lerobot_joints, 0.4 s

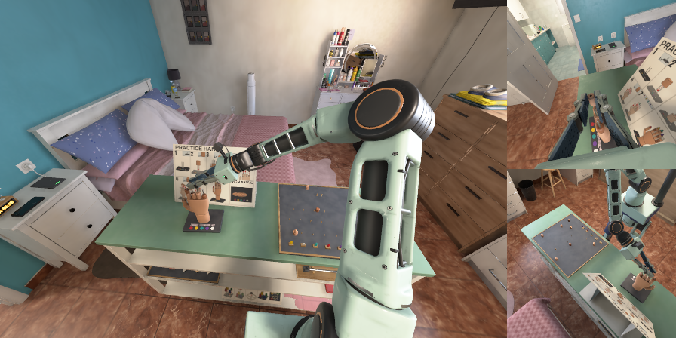R joints 17 42 49 109 56 35 -122, 452 404 1080, -6 87 -48, 100 7 0, 15. Torso joints 397. Base. Camera 4 142 1543, 76 6 -65, 8 -100 0
{"j1.pos": 17.3, "j2.pos": 41.8, "j3.pos": 48.6, "j4.pos": 108.6, "j5.pos": 55.5, "j6.pos": 35.5, "j7.pos": -121.6, "grip.pos": 11, "t1.pos": 396.9, "forward.pos": 0.0, "left.pos": 0.0, "turn_left.pos": 0.0}

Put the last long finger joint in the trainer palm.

{"j1.pos": 17.2, "j2.pos": 44.8, "j3.pos": 48.6, "j4.pos": 109.0, "j5.pos": 55.8, "j6.pos": 33.4, "j7.pos": -124.3, "grip.pos": 0, "t1.pos": 396.9, "forward.pos": 0.0, "left.pos": -0.1, "turn_left.pos": 0.0}
